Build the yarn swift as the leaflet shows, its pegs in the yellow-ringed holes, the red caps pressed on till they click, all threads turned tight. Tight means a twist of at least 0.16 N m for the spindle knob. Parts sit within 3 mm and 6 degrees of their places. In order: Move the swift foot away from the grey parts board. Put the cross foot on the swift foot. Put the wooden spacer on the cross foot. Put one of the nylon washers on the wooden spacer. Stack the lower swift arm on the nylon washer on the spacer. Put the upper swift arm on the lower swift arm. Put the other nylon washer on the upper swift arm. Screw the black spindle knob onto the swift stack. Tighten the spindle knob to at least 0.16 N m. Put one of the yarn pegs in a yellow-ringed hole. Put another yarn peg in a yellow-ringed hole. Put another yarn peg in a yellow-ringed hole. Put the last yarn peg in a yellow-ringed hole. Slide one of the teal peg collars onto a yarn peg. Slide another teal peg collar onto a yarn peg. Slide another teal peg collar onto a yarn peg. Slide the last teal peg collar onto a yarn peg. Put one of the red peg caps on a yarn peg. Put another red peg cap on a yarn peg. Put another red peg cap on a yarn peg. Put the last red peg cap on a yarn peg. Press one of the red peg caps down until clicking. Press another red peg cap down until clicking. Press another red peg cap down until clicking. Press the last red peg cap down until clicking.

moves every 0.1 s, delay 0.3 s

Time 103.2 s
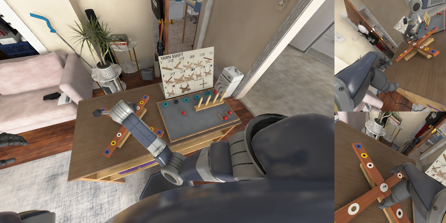C556 R445637334488599497485501599096t515488623i524604625m506606625r490540566l479540559e510624266 L362606278521591535452541422056t515489625i521418626m504418625r487417622l473416609e390595194 E481556

R547507530499481497500t500510500i500490500m500488500
R548509531500481497500t500510500i500489500m500489500
R548509530500481498500t500503500i500496500m500495500
R548509530500481498500t500502500i500495500m500497500
R547509530501481497500t500502500
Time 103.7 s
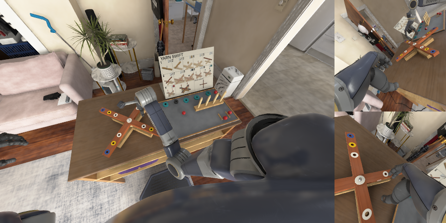C556 R465636347493600493458504591060t515510625i523585626m506584626r490540566l479540559e516627272 L362606278521591535452541422056t515489625i521418626m504418625r487417622l473416609e390595194 E481556

R548510530501480497500t500503499m500497499r500500499
R548510530501480497500t500502500m500499500r500501500e501488535
R548510531501481497500r500501500
R546510530502481497500r500500501
R543511526502483498500
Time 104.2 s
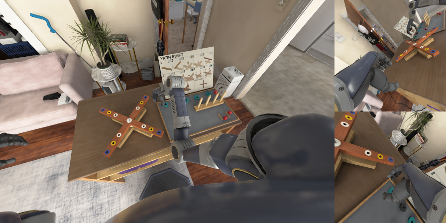C556 R491641364501600492429506570047t515516625i523577626m506577625r490540566l479540559e520625285 L361606278521591535452541422056t515489625i521418626m504418625r487417622l473416609e390595194 E481556

R537513522501486498500
R524515514501491498500
R511515506501495499500r500500499
R503509501
R501503499
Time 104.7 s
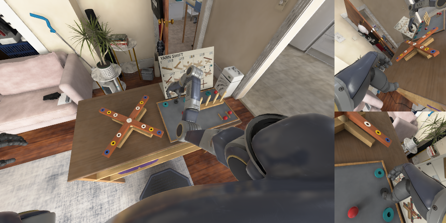C556 R514647379508600495410509543046t515517625i523577626m506577626r490540567l479539559e526618302 L361606278521591535452541422056t515489625i521418626m504418625r487417622l473416609e390595194 E481556

hold
hold
R502508501
R503514502500501500500
R503518501
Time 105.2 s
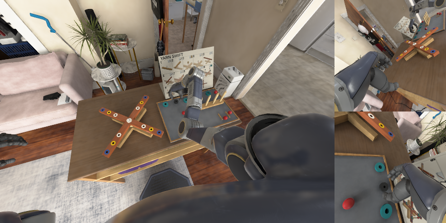C556 R517650381509600496408510539046t515517625i523577626m506577626r490540566l479539559e528618303 L361606277521591535452541422056t515489625i521418626m504418625r487417622l473416609e390595194 E481556

R502519500t500505500i500495500m500495500
R502517499i500494500
R501512499t500506500i500494500m500495500
R501507499t500505500i500494500m500495500
R501503500t500505500i500494500m500495500
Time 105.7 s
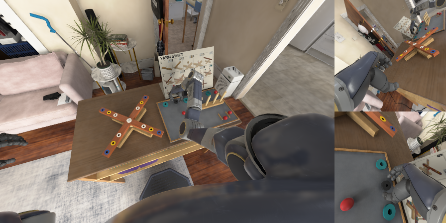C556 R518657382509600496409510540043t515518625i523576626m506576626r490540566l479539559e529619303 L361606277521591535452541422056t515489625i521418626m504418625r487417622l473416609e390595194 E481556

Rt500506500i500494500m500495500
Rt500501500i500499500m500494500
Rt500505499i500497499m500498499
Rt501512497i499494498m500496498r500500498l500500498
Rt501518495i499491498m500494497r500500497
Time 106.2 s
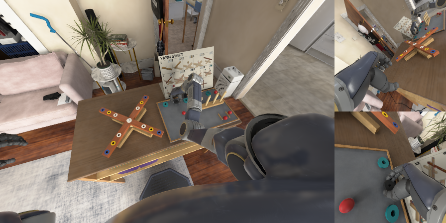C556 R518661382509600496409510540028t515524625i524567626m506568626r490540566l479539559e529619302 L361606277521591535452541422056t515489625i521418626m504418625r487417622l473416609e390595194 E481556

Ri499492498r500500497l501500497
R501499499i499491497m500492497r500500497
R501494499t501516496i499490497m500491497r500500497l501500498
R499488498500499501500r500500497l500500498
R492481494500493501500t501517496r500500497l500500498
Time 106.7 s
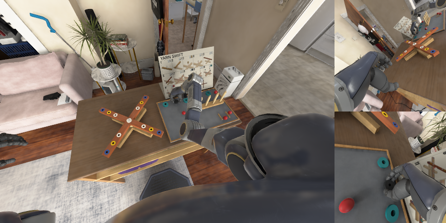C556 R518661382509600496409510540025t515527624i524566626m506568626r490540563l479540557e529619302 L361606277521591535452541422056t515489625i521418626m504418625r487417622l473416609e390595194 E481556

R484478489500486500500t501518495r500501497l500500498
R476480484500480500500l500501498e489492505
R471483480500475500500r500501498l500501498
R468486478500473500500
R468489478499473500500
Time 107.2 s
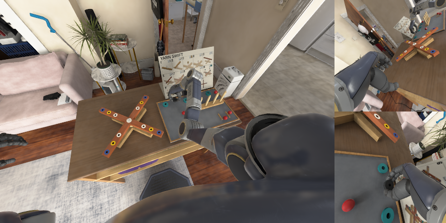C556 R514653379509600497405509530025t515526625i524565625m506567625r490540559l479540554e528618303 L361606277521591535452541422056t515489625i521418626m504418625r487417622l473416609e390595194 E481556

R469491478499474500500r499501499l500501499
R469491478500474500500
R469491478500473500500
R468490478499473500500t502518495r500502499
R468491478499474500500
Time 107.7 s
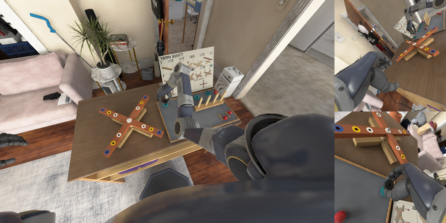C556 R496645368510600502402510481025t515526625i524565625m506567625r490541557l478541551e522615304 L361606278521591535452541422056t515489625i521418626m504418625r487417622l473416609e390595194 E481556

R469490479500474501500
R469490479500474501500e492486510
R468490478500473500500e500485516
R470491478500473500500e500481518
R470491478499474501500e493477516
